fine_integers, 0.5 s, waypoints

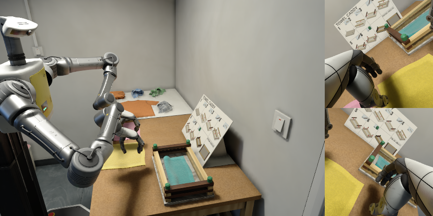R 513 -104 125, 2 0 -100, 100 0 2, 54, tips 13 16 134, 25 86 135, 7 86 135, -11 86 131. L 515 98 124, 1 0 -100, -100 0 -1, 54, tips 13 -16 134, 25 -86 135, 6 -86 136, -11 -87 131. Base. Camera 492 -1099 771, 17 90 -39, 98 -20 -2
51277,-10355,12461,22193,22089,180,5390,1290,1578,13374,2521,8577,13492,688,8598,13486,-1122,8640,13132,51530,9806,12407,-22123,22169,-96,5395,1288,-1582,13401,2470,-8580,13530,628,-8616,13552,-1118,-8659,13102,0,0,0

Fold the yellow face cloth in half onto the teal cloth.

46130,-6121,7453,22219,22129,53,5374,1236,1571,13369,2519,8522,13493,685,8603,13482,-1118,8569,13134,46493,13931,7370,-22178,22222,-22,5364,1249,-1571,13397,2468,-8597,13532,625,-8621,13549,-1115,-8676,13104,11,0,2
